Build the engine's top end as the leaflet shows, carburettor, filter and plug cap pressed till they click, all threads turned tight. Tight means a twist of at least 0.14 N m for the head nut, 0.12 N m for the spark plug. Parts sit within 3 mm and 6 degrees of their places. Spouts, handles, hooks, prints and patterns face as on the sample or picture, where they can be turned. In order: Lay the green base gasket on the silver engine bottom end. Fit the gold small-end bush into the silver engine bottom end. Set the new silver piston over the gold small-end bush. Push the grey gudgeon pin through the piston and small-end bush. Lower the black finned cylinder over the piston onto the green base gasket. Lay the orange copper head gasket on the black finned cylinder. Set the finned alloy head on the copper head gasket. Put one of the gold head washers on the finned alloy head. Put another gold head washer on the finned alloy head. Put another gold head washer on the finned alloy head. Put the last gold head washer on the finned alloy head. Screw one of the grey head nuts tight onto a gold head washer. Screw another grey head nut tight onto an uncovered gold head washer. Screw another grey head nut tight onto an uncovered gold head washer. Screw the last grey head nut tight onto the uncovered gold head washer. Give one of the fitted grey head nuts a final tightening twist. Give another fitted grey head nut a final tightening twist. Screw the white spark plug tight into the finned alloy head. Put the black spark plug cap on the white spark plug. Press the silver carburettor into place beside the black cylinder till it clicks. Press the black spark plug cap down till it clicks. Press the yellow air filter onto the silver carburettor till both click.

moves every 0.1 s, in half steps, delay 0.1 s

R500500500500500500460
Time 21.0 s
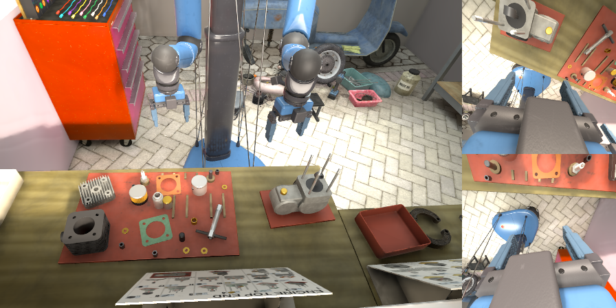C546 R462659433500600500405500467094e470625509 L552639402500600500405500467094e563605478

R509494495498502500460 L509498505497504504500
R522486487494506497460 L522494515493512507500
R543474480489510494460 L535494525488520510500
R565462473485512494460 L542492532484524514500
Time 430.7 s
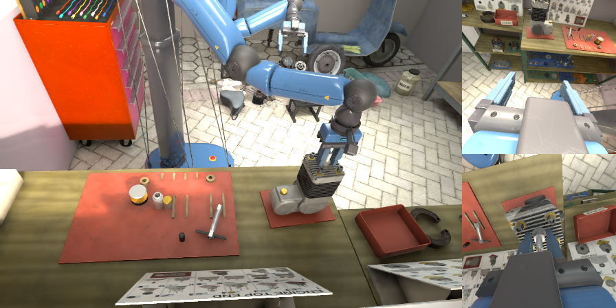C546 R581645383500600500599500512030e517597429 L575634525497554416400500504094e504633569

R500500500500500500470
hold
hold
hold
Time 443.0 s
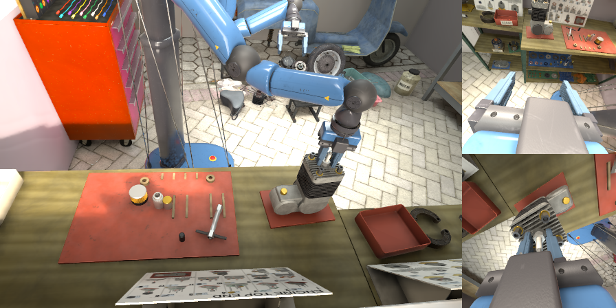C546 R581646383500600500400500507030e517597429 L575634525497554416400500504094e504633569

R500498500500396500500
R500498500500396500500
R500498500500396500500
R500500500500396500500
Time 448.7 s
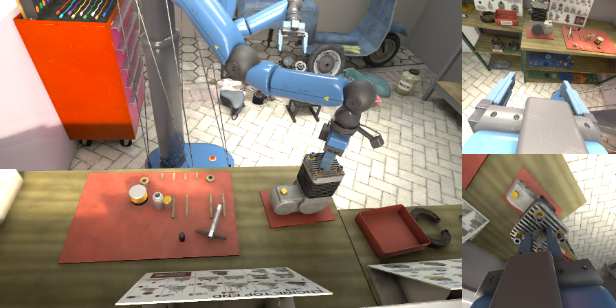C546 R581646383500600500538500593030e517597429 L575634525497554416400500504094e504633569

R500498500500398500500
R500498502500396500500
R500500502500396500500
R500500500500396500500
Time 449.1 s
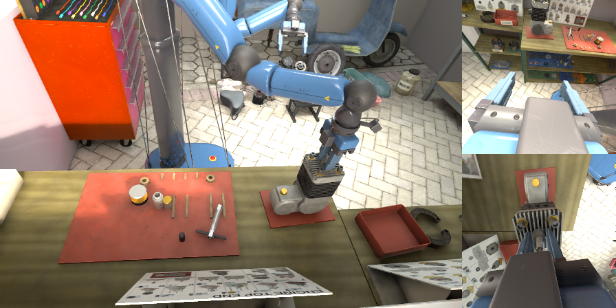C546 R581646383499600500462500593030e517597429 L575634525497554416400500504094e504633569

R500500500500396500500
R500498500500396500500
R498500500500394500500
R498500500500394500500
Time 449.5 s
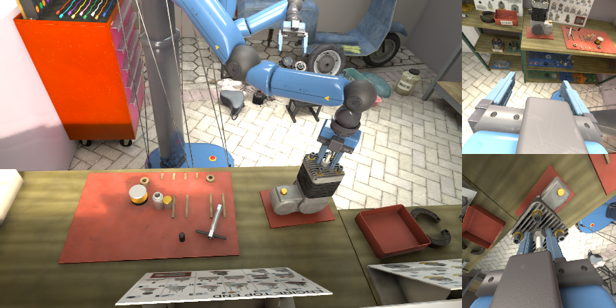C546 R581646383500600500407500537030e517597429 L575634525497554416400500504094e504633569

R500498500500396500500
R500498500500396500500
R500500500500396500500
R500500500500396500500
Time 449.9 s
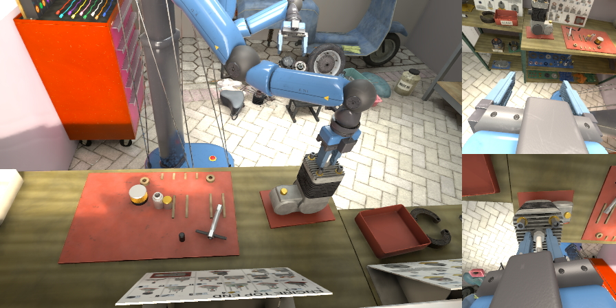C546 R581646383500600500409500458030e517597429 L575634525497554416400500504094e504633569

R500498500500396500500
R500498500500396500500
R500500500500396500500
R500500500500396500500
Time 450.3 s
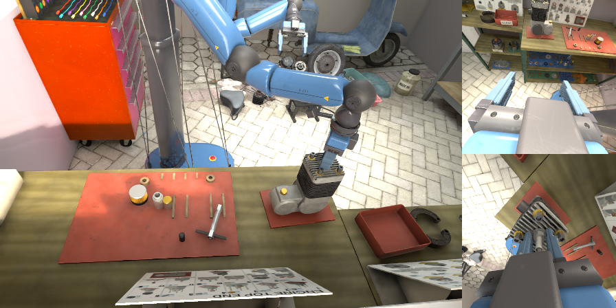C546 R581646383500600500467500406030e517597429 L575634525497554416400500504094e504633569

R500498500500396500500
R500498500500396500500
R498500502500396500500
R498500502498394500500
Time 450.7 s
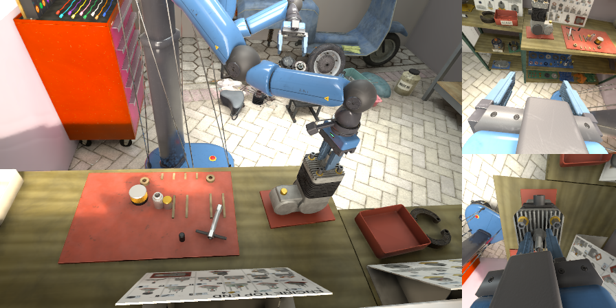C546 R581646383500600500545500411030e517597429 L575634525497554416400500504094e504633569

R500500500498394500500
R500498500500396500500
R500498500500396500500
R500500500500404500500
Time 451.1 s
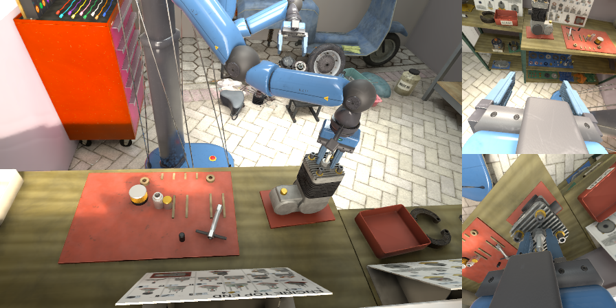C546 R581646383500600500596500471030e517597429 L575634525497554416400500504094e504633569

R500500500500440500500
hold
hold
R500500500500500500470
